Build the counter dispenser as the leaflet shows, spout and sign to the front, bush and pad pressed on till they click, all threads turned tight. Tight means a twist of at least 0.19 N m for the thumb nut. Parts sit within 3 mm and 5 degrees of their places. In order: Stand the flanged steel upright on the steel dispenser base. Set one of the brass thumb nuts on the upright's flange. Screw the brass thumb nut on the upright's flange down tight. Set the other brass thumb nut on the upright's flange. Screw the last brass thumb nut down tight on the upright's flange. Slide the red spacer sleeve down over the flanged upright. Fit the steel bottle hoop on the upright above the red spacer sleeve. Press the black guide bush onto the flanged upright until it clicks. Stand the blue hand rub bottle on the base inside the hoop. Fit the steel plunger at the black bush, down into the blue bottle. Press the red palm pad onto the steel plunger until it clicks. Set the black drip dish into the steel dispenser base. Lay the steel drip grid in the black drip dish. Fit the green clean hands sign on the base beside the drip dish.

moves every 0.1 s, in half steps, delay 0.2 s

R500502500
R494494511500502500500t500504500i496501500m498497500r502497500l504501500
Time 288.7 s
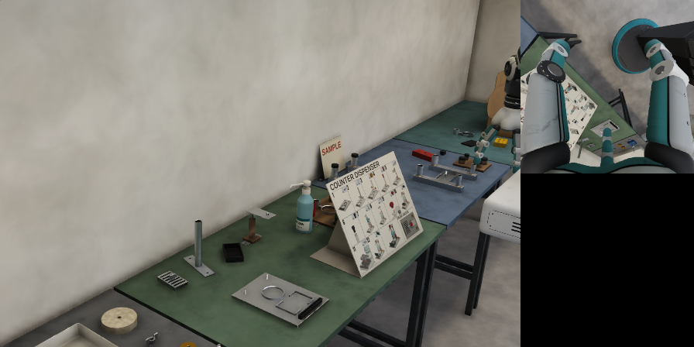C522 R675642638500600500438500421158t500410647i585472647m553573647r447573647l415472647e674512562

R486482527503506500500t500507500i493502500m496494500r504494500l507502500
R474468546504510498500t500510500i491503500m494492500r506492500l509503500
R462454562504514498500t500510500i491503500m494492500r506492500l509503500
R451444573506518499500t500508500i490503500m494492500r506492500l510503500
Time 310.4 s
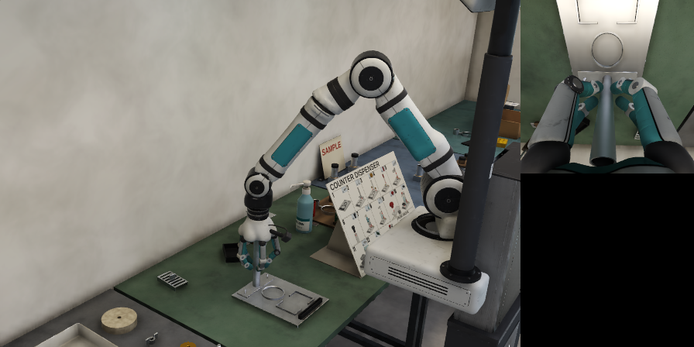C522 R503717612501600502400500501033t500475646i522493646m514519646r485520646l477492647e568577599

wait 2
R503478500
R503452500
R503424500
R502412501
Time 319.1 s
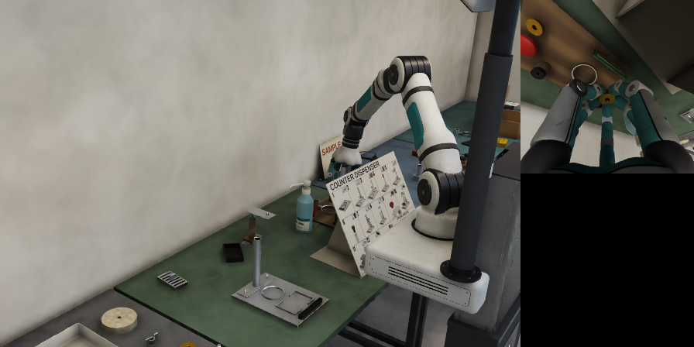C522 R574704727485598490424482438019t500482646i517494646m511514646r490514647l483494646e605586651

R430448399499486502500
R430454396499488502500
R431460395499488502500
R431468392499488502500
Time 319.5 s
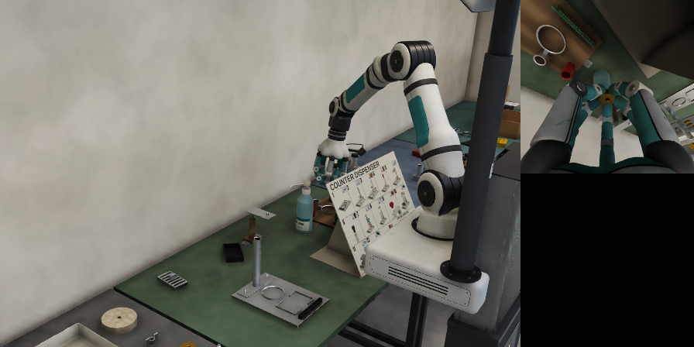C522 R559691706486598489430482431019t500482646i517494646m511514646r490514647l483494646e602574635

R430476389499488502500
R430484389497490500500
R432492388497490500500
R433502386497492500500
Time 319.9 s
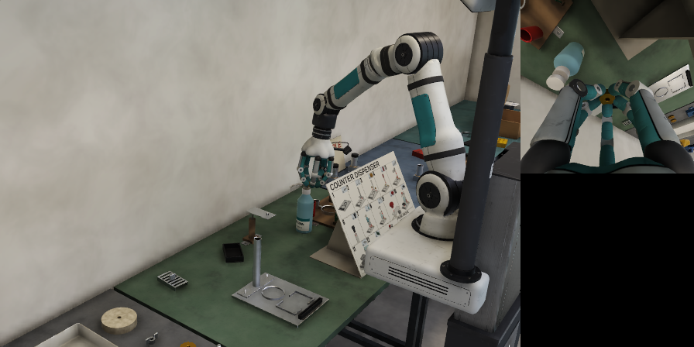C522 R544684683487598488437482425019t500482646i517494646m511514646r490514647l483494646e600567620

R436512386497494500500
R436524389
R439536388
R444554392t500511495m493488493
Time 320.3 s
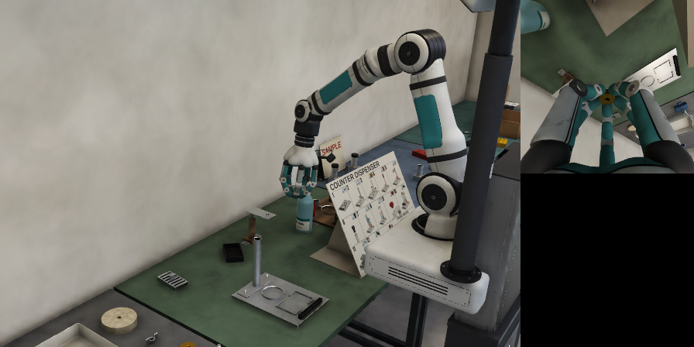C522 R530684658488598486441482421019t500482646i517494646m511514646r490514647l483494646e599565610

R447568400
R456584412
R463598426497500500500
R476606447
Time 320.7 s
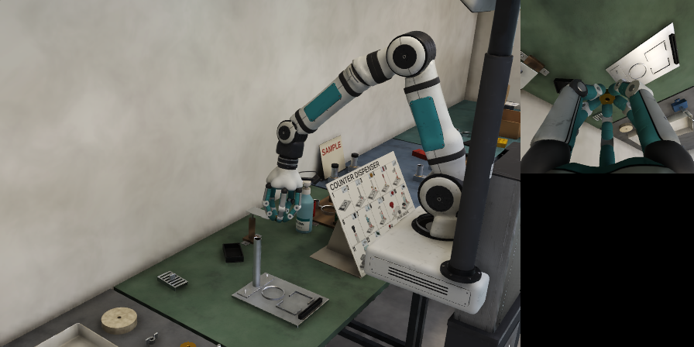C522 R517694635489598486441482421019t500482646i517494646m511514646r490514647l483494646e591566607

R485604467
R493584487
R500558497
R502530501
